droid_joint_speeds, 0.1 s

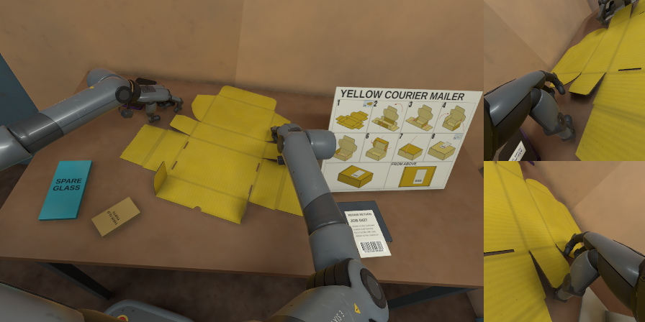R joints 33 42 -37 74 57 -38 -16, 707 -263 7, 20 -2 -98, 81 57 15, 29, tips 18 15 108, 27 78 109, 6 44 75, -13 40 67. L joints 33 26 -29 73 52 -43 -19, 706 132 14, 18 -14 -97, -75 61 -23, 29, tips 17 -15 108, 27 -78 109, 6 -44 75, -13 -40 66. Torso joints 645. Base. Camera 128 -215 654, 60 8 -80, 27 -96 11

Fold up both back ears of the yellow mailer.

[0.19, -0.04, 0.01, -0.20, 0.93, -0.24, -0.94, 0.69, 0.000, 0.000, 0.000, 0.000, 0.000, 0.000, 0.000, 0.000, 0.000, 0.000, 0.000, 0.000, 0.16, 0.00, -0.06, -0.14, 0.33, -0.14, -0.32, 0.70, 0.000, 0.000, 0.000, 0.000, 0.000, 0.000, 0.000, 0.000, 0.000, 0.000, 0.000, 0.000, 0.000, 0.000, 0.000, 0.00]
